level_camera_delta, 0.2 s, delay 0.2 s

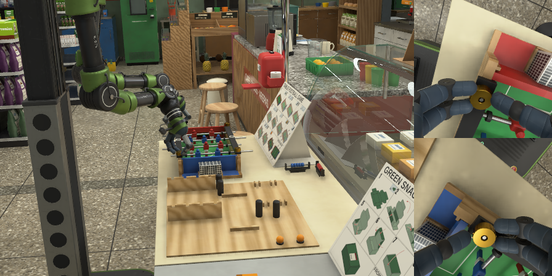R -134 671 1889, 0 100 1, -72 -1 70, 25, tips 0 -22 130, 12 20 130, -12 20 131. L -162 671 2250, 0 100 0, 94 -1 34, 16, tips 0 17 129, 12 -15 130, -12 -18 131. Base. Camera 1559, -1 31 95, 100 4 0

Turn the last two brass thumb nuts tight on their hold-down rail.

R500500500500500500501t500500500i500500500m500500500 L500500500500547500485t500496498i500503498m500504499
